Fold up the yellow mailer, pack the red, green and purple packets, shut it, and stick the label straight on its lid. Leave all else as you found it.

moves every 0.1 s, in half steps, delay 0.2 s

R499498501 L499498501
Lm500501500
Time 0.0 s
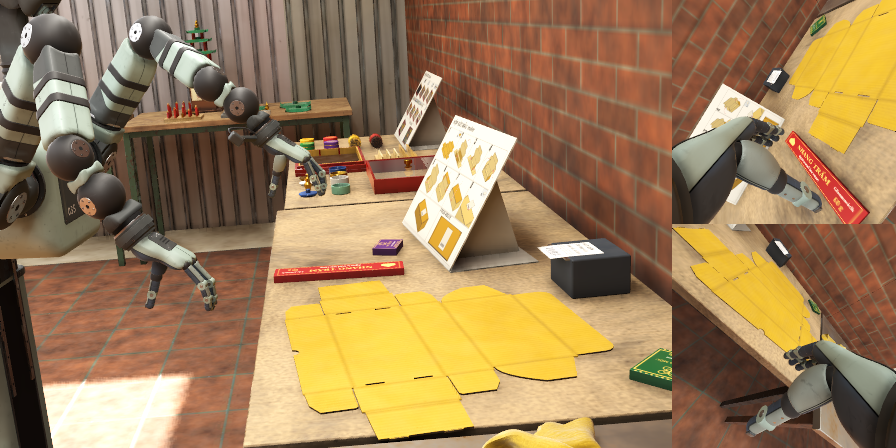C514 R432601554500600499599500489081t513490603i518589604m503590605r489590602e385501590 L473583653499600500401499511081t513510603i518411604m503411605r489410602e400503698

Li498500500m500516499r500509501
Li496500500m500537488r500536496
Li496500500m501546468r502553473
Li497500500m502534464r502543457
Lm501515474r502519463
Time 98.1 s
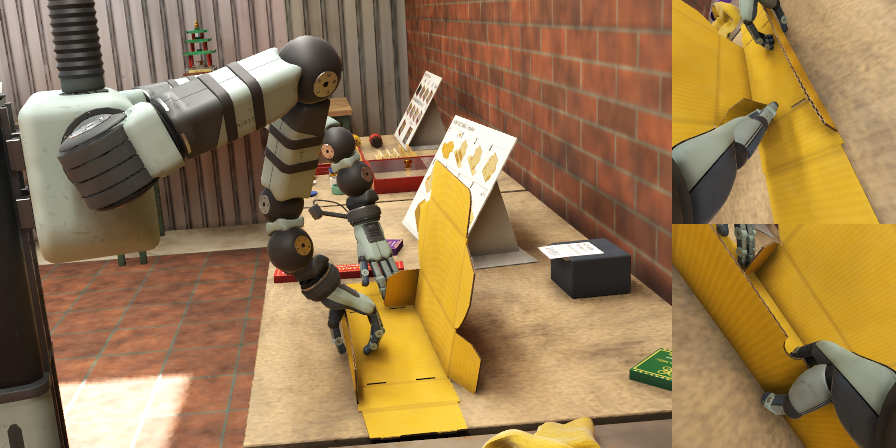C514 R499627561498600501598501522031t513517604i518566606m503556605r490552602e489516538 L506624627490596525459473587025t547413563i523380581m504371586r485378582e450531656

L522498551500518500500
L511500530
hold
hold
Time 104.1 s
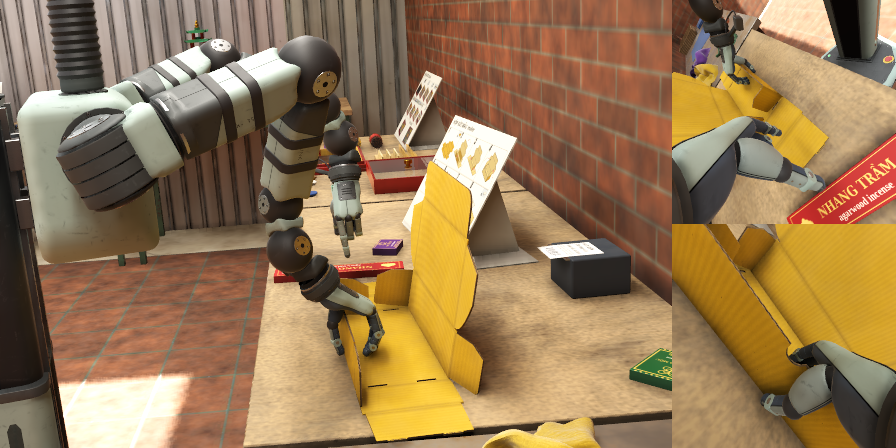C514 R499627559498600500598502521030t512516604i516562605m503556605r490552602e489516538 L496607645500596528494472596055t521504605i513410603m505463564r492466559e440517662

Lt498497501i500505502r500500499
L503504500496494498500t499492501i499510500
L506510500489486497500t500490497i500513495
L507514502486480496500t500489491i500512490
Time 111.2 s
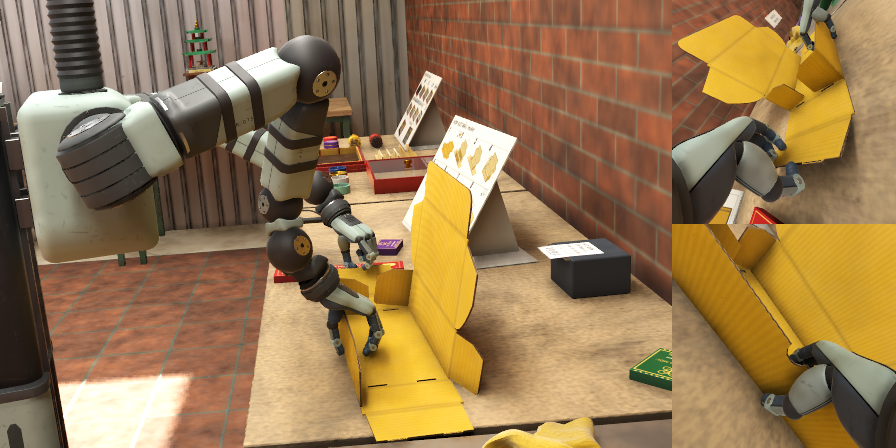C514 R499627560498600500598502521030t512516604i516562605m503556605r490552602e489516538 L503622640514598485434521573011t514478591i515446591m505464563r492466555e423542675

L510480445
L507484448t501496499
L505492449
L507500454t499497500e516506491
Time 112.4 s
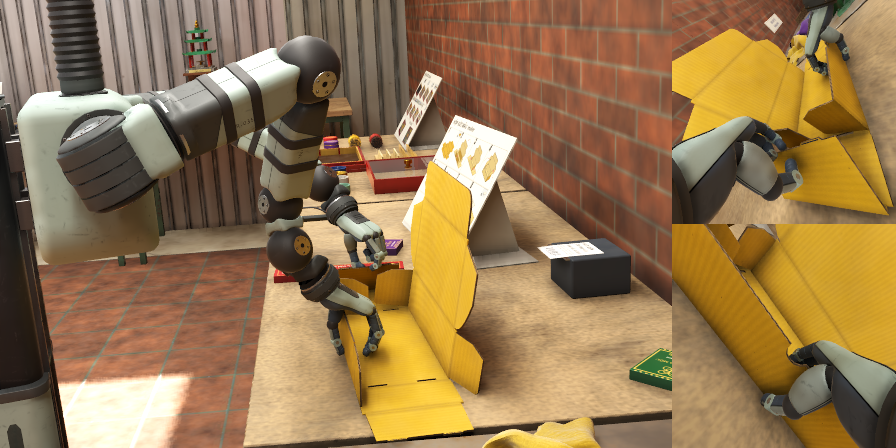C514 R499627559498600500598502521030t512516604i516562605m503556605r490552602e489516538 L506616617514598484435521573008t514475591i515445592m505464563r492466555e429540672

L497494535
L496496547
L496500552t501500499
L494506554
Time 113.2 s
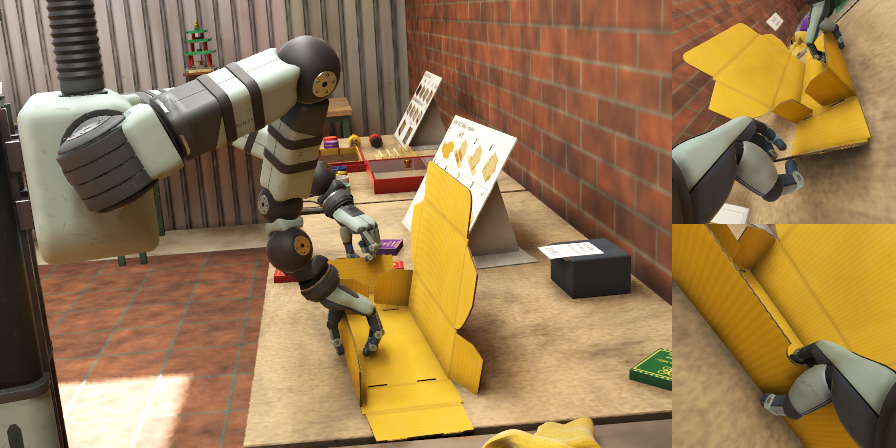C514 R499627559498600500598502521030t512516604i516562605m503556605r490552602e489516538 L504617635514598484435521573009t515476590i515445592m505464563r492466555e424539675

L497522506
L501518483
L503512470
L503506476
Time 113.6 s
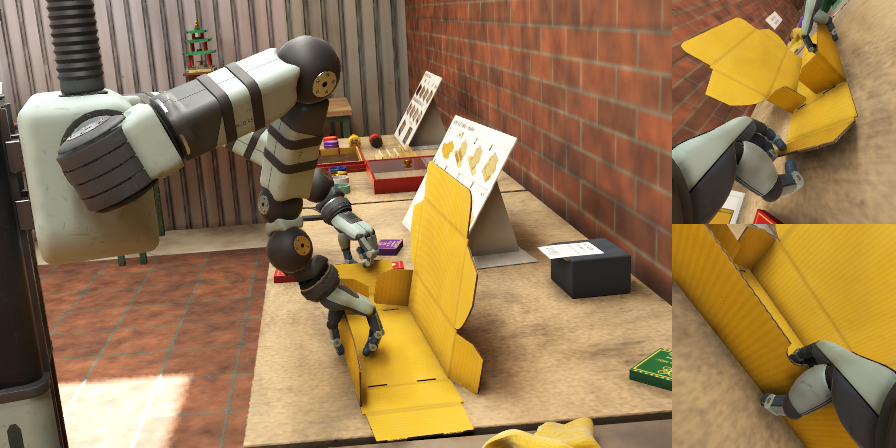C514 R499627559498600500598502521030t512516604i516562605m503556605r490552602e489516538 L503621639514598484435521573009t515476590i515445591m505464563r492466555e423541675

hold
hold
hold
L499490496501514501500t500497500i500503500
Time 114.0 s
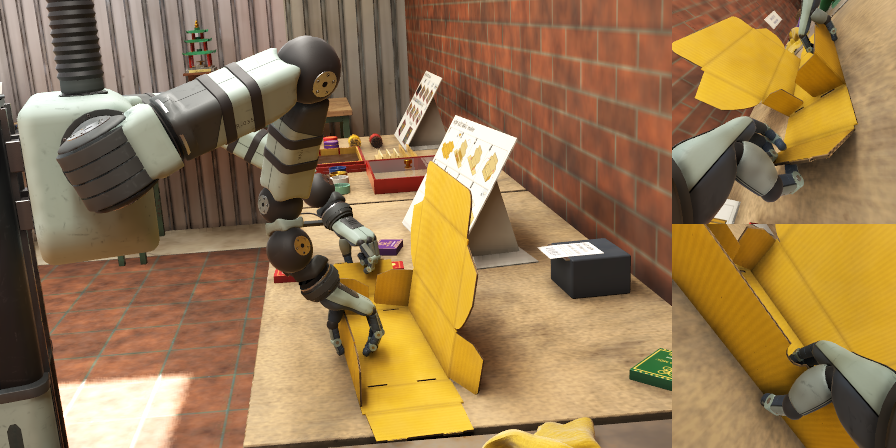C514 R499627559498600500598502521030t512516604i516562605m503556605r490552602e489516538 L503623635514598484435521573009t515476590i515445591m505464563r492466555e425542674

L496480490503528500500t500495500i500505500
L498482486501532499500
L500488482500530500500t500502500i501505500e529494487
L502492482500530503500i500505500e531500480
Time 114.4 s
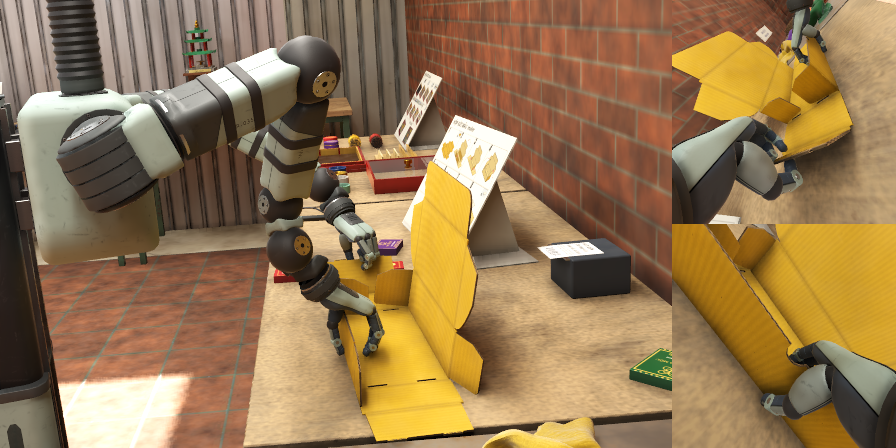C514 R499627559498600500598502521030t512516604i516562605m503556605r490552602e489516538 L503620634512598484443521580005t514474590i515448592m505464563r492466555e427540673

L504496483501528501500i500505500e534500480
L502496487500526500500i500505500e531494480
L502492490500522500500t500499500i500501500
L502472485500512500500t501496499i501502498m500500499
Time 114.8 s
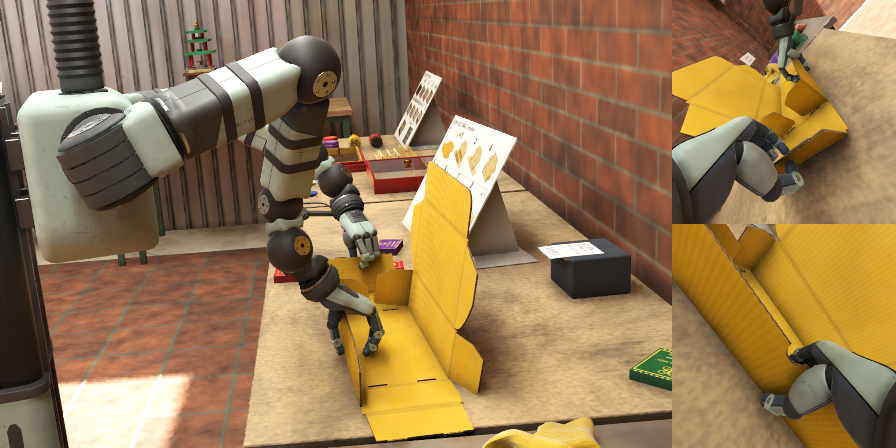C514 R499627559498600500598502521030t512516604i516562605m503556605r490552602e489516538 L503619631508598481464520591004t514476590i516454592m505464563r492466555e433539670

L504450478t501492497i501505496m500500497r500500498
L503442470t501490496i502507495
L503444462m500500497r500500497
L505452452t500494498i500505498m500500497
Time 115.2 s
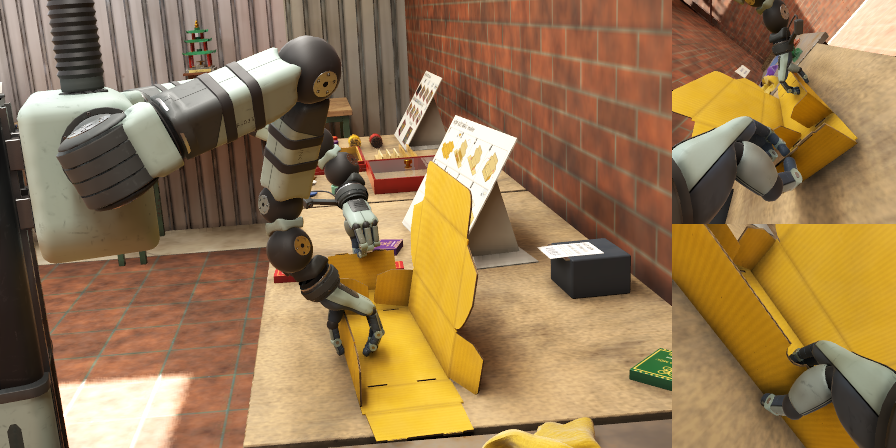C514 R499627560498600500598502521030t512516604i516562605m503556605r490552602e489516538 L503611627507598480472521594000t515471589i517458589m505464561r492466554e435535668

L507460448t501494498r500500498
L507468442t500500502i498498503m500500504r500500504
L507476437t500497502i498498502r500500504
L509484435e522502483
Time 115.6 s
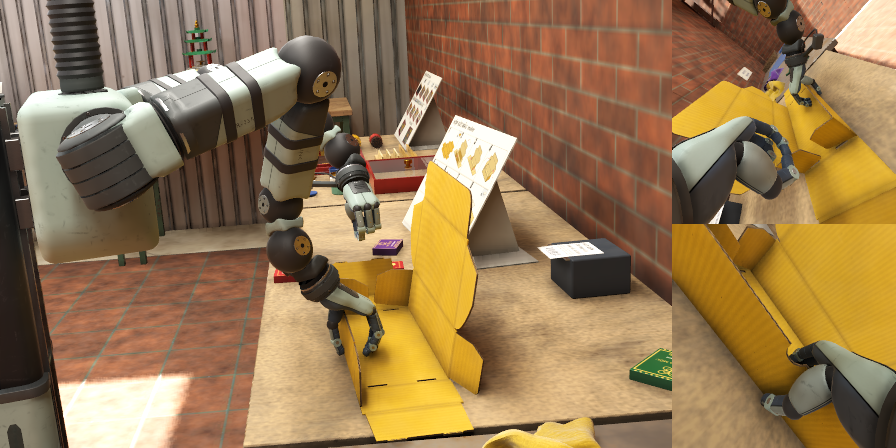C514 R499627560498600500598502521030t512516604i516562605m503556605r490552602e489516538 L505601617506598481472520594000t514468589i517460589m505464558r492466551e436529668

L507490445t500495500
L500498492t501498499i501503499
L497502535t501498498m500500498r500500498
L497502535m500500497
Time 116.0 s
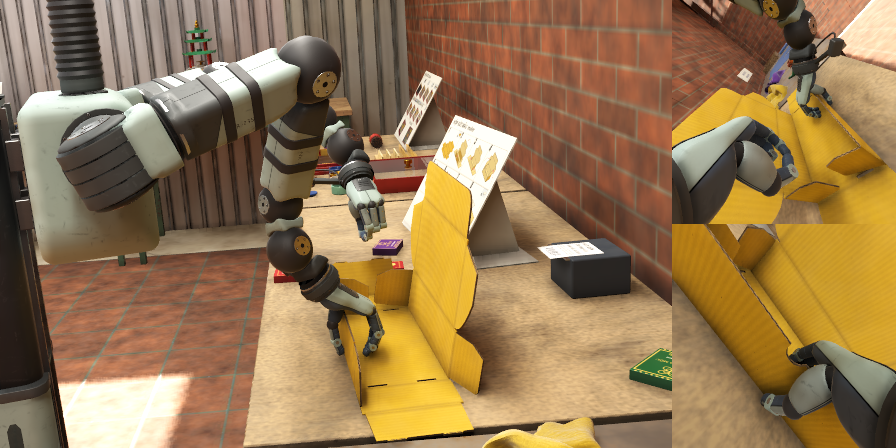C514 R499627559498600500598502521030t512516604i516562605m503556605r490552602e489516538 L506598604506598481472520594000t514466591i516457592m505464562r492466555e439528665

L498500513r500500497
Lm500500498
Lm500500498r500499498
hold
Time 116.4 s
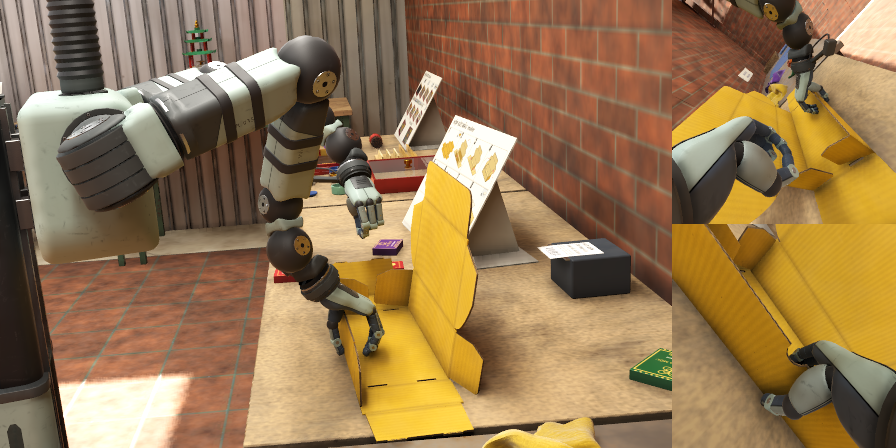C514 R499627560498600500598502521030t513516604i516562605m503556605r490552602e489516538 L505598610506598480472521594000t514467590i517458592m505464560r492466553e437528666

Lt500501502i499497504m500500502
Lt499513511i498482513m499499517r500504510
Lt499528514i499467514m498478540r499494536
Lt498537510i501462507m498457542r497463549
Lt499529503i502472499m499451526r498448538
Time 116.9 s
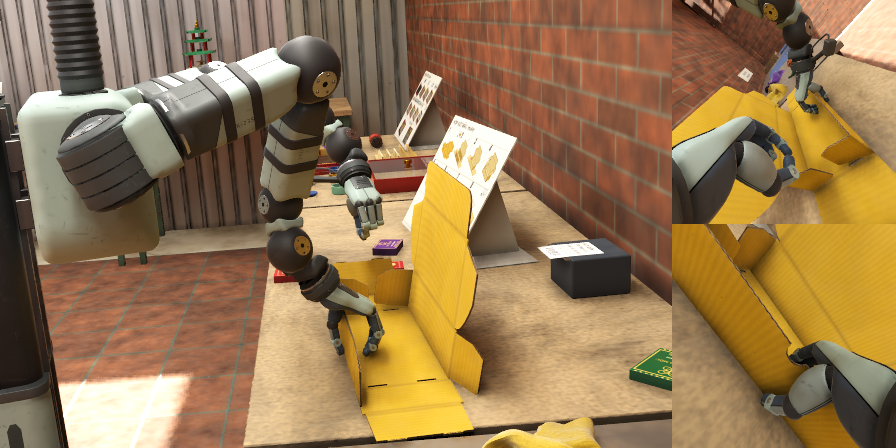C514 R499627560498600500598502521030t513516604i516562605m503556605r490552602e489516538 L505598610506598481472520594000t514470594i516452598m505464564r492467554e437528666

Lt500517498i502486497m500467507r499452514
Lt500507498i501494499m500484500
Lr500489498
hold
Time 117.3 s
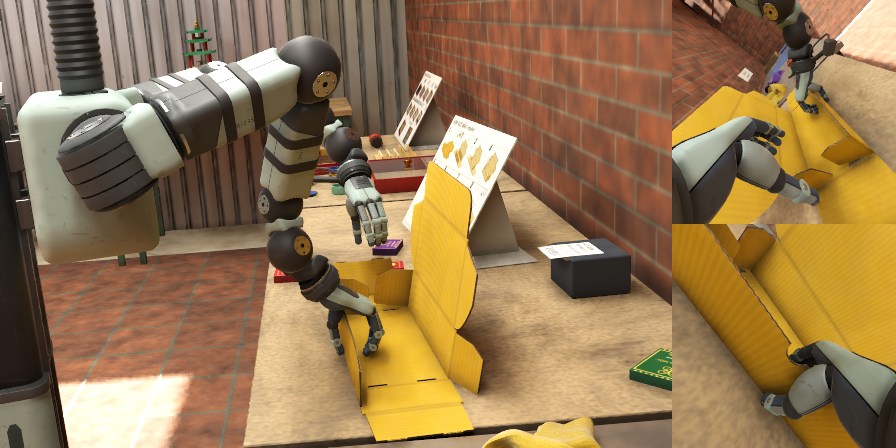C514 R499627560498600500598502521030t513516604i516562605m503556605r490552602e489516538 L505598610506598481472520594076t513506605i517415605m503420606r489427604e437528666

Lt500497501i500503501m500501500r500499499
L499504514501502501500t500491501i500508501m500505500r500504500
L497508532504502502500t500488501i500511501m500508500r500507500
L495508542507500502500t500488500i501511500m500510500r500509500
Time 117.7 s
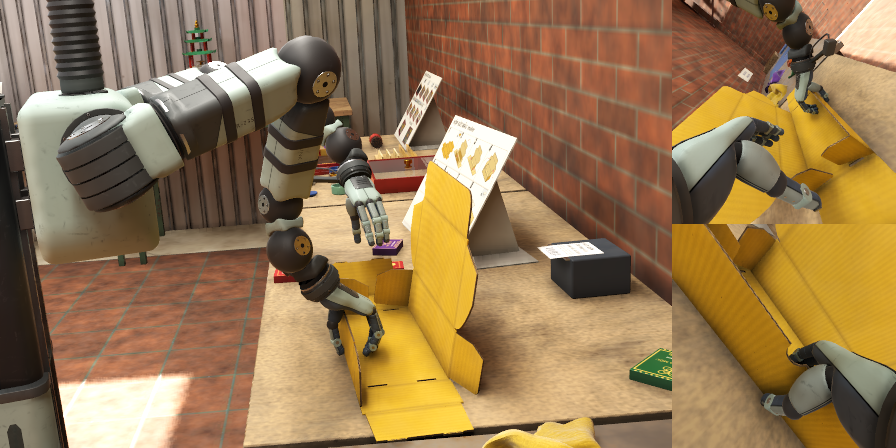C514 R499627560498600500598502521030t513516604i516562605m503556605r490552602e489516538 L505598610506598481472520594081t513509603i517412604m503411605r489410602e437528666

L494508544506502503500t500489500i501510500m500510500r500510500
L494510544504502502500t500489500i500510500m500511500r500511500
L495510542506502500500t500494500i500505500m500511500r500511500
L495510542507502502500t500495500i500505500m500505500r500510500
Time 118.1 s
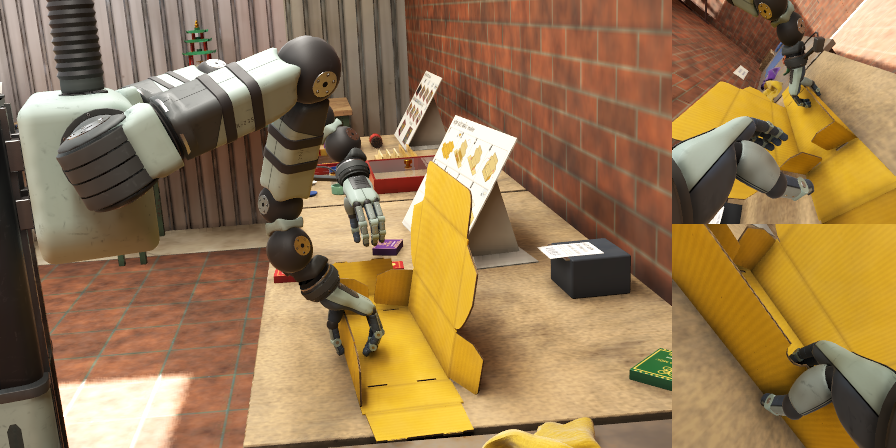C514 R499627560498600500598502521030t513516604i516562605m503556605r490552602e489516538 L504599617505599484472517595061t513496604i518424605m503420605r490419602e436527667

L495512542506502503500i500504500m500505500r500505500
L495514539506502503500t500497500i500502500m500501500r500503500
L497516538507502502500t500501500r500501500
L497524532t500499500i500501500m500501500
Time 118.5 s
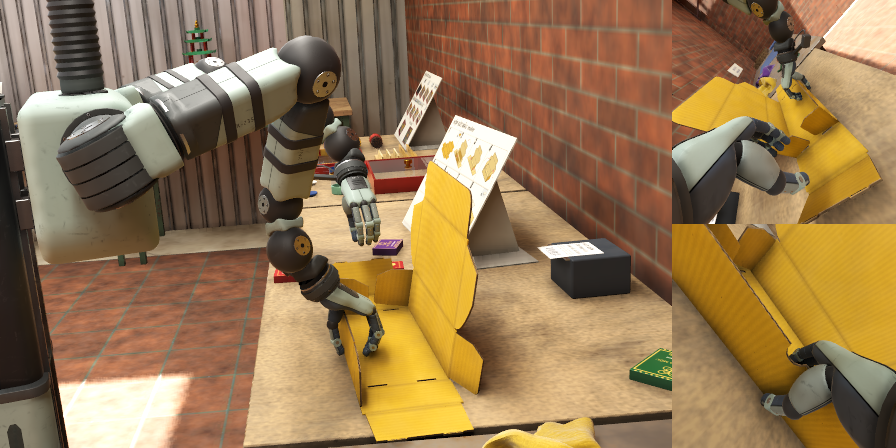C514 R499627560498600500598502521030t513516604i516562605m503556605r490552602e489516538 L502602628503599488474513596043t513487605i518433605m503432605r490433602e435526668

L498534521t500492499i500505499m500503499
L498542513501500501500t500499500i500501500m500502500
L501544507503500500500t500502500
L500544503e509534495
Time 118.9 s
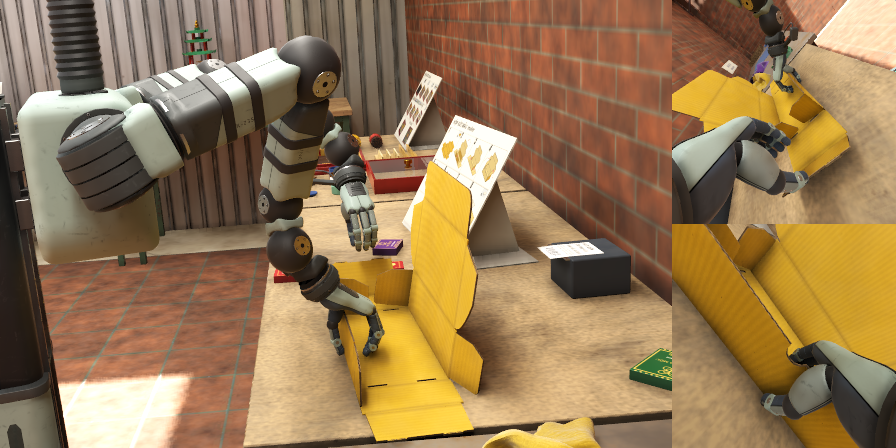C514 R499627560498600500598502521030t513516604i516562605m503556605r490552602e489516538 L501607635502600491475510596038t513485604i518436605m503434605r490434602e436527667

L499546501e509532495
L500532500e509518495
L501512499e504510499
L500502497
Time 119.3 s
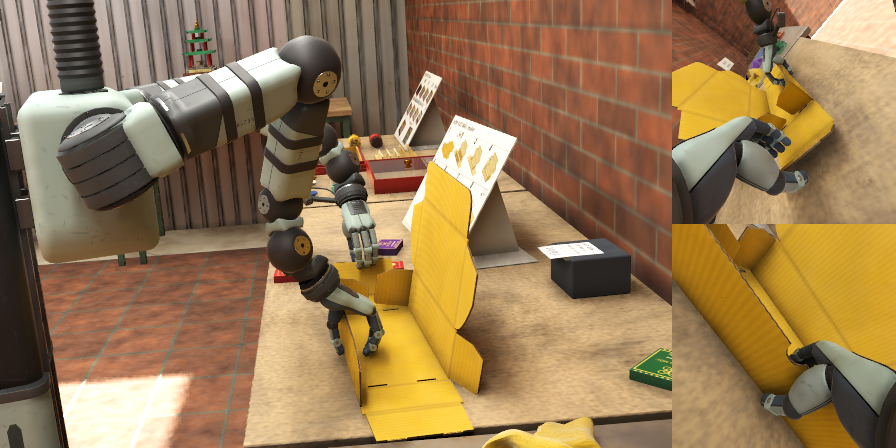C514 R499627560498600500598502521030t513516604i516562605m503556605r490552602e489516538 L501617637502600492475509596039t513486604i518435605m503434605r490434602e438533667

hold
Lt500499500i500501500m500501500r500501500
L502500496t500496500i500504500m500504500r500504500
L502500490t500495500i500505500m500505500r500505500
L502498485500506500500i500505500m500505500r500505500
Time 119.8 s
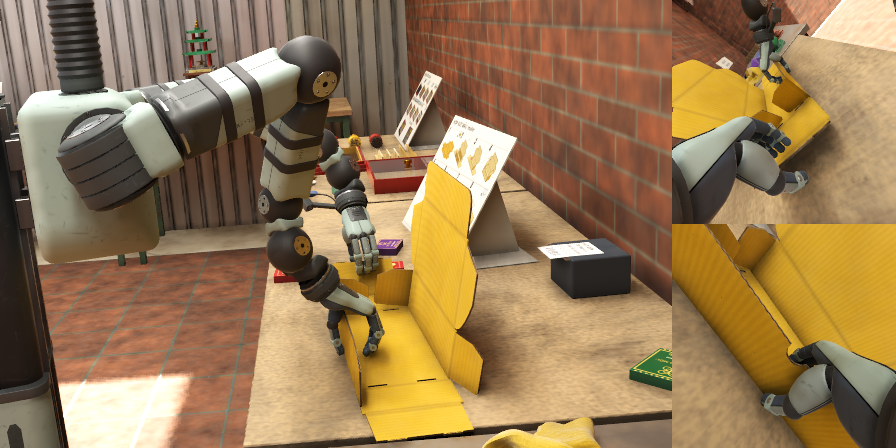C514 R499627560498600500598502521030t513516604i516562605m503556605r490552602e489516538 L501619637502600492475509596039t513486604i518435605m503435605r490434602e438534667

L502492485500514500500t500496500i500505500m500505500r500505500
L504490486501512501500t500496500i500505500m500505500r500505500
L502492487t500496500i500505500m500505500r500505500
L502494487t500496500i500505500m500505500r500506500
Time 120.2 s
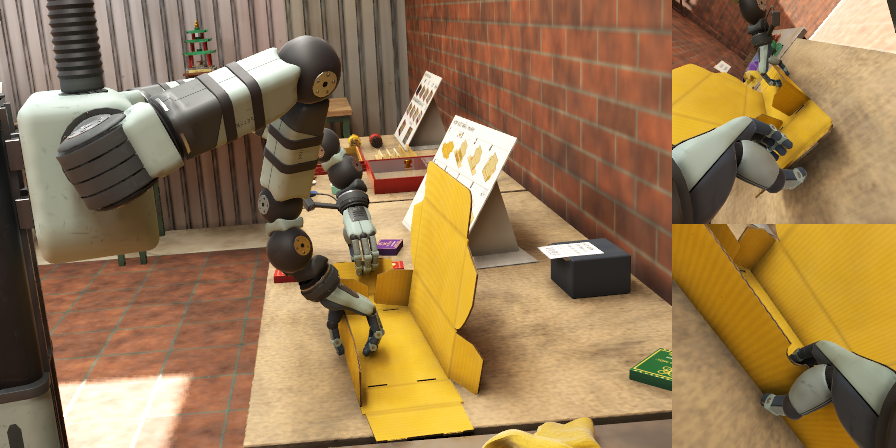C514 R499627560498600500598502521030t513516604i516562605m503556605r490552602e489516538 L502618634502600491479509597028t513482604i518441605m503441605r490440602e440534665

L502494487t500496500i500505500m500505500r500506500
L501496486t500495500i500505500m500505500r500506500
L502498487t500501500i500506500m500505500r500506500
L502498490t500501500i500506500m500505500r500506500
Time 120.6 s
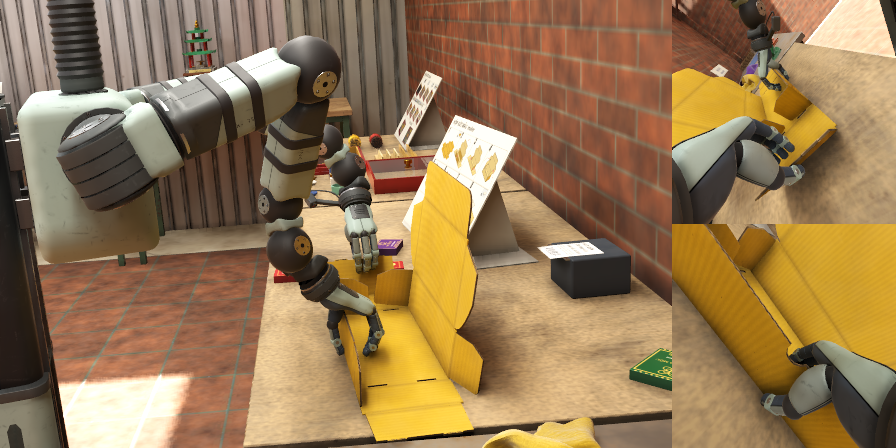C514 R499627560498600500598502521030t513516604i516562605m503556605r490552602e489516538 L502617631501600492481508598018t513478605i518448605m503447605r490447602e441533664

L502498490i500506500m500505500r500506500
L502498490i500506500m500505500r500505500
L500498492t500497500i500503500m500501500r500504500
Lt501489498i499505498m500501499r500504499
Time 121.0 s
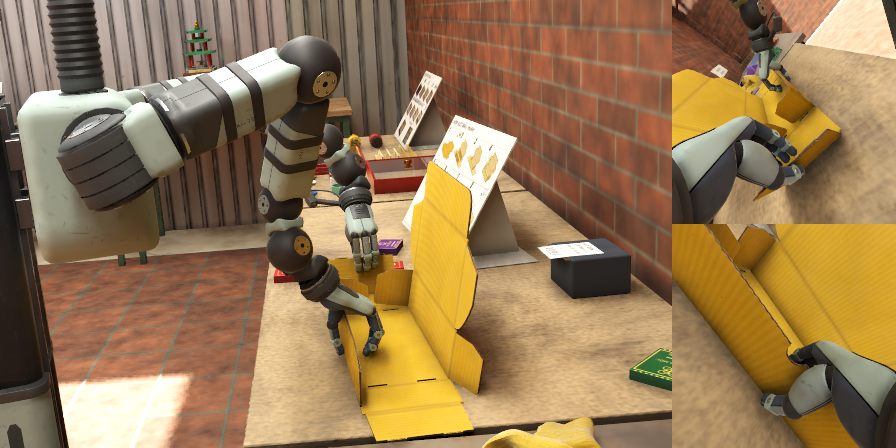C514 R499627560498600500598502521030t513516604i516562605m503556605r490552602e489516538 L502616629501600492481508598012t513478605i518454606m503453606r490454603e441532664

Lt502479493i499509495m500503497
Lt503473488i499513492m500506496r500502500
Lr501504498
Lt503477490i499513493m501505498r501506497
